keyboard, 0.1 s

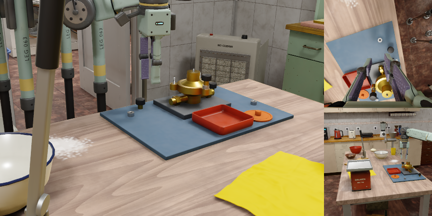R -16 259 886, 0 100 0, -32 0 95, 32. Camera 371, 1 36 93, 100 -2 0

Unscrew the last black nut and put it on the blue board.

> d20 r7 w5 q4
